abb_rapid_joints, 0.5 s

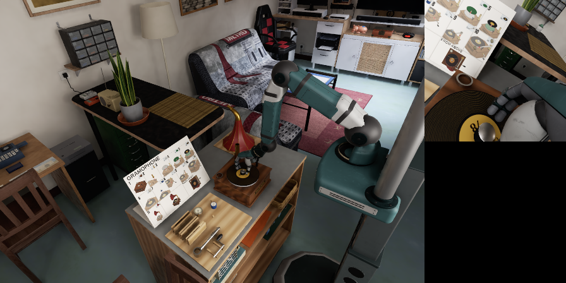R joints -2 56 122 -37 17, 530 43 151, 4 17 -98, 98 -19 1, 43, tips 15 18 124, 24 76 125, 7 76 125. Torso joints 925. Base. Camera -8 891 1107, 52 -60 -60, -79 -61 -7
MoveAbsJ [-2.3,56.3,122.5,-37.4,16.6], vmax, fine, tool0;
g_MoveTo 42.6;
Set_thumb [15.3,18.0,124.2];
Set_index [24.2,75.6,125.1];
Set_middle [6.6,75.7,125.2];
Set_torso [924.7];
Set_base [0.0,0.0,0.0];

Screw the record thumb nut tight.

MoveAbsJ [-6.1,56.3,123.0,-40.6,-29.7], vmax, fine, tool0;
g_MoveTo 42.7;
Set_thumb [15.4,17.9,124.2];
Set_middle [5.9,75.6,125.2];
Set_base [-0.2,0.0,0.0];
